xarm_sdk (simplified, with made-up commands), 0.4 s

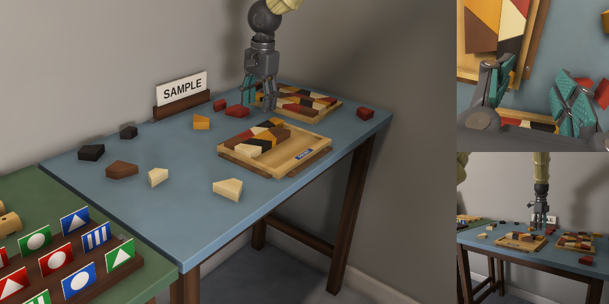R 686 -492 75, -1 0 -100, 91 -42 -1, 62. Camera 440 600 530, 25 -84 -48, -95 -31 4
arm.set_servo_cartesian([685.6, -491.9, 74.9, -179.7, 0.0, 65.1])
arm.set_gripper_position(469)

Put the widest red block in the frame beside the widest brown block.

arm.set_servo_cartesian([749.6, -547.8, 64.9, -180.2, 0.1, 63.1])
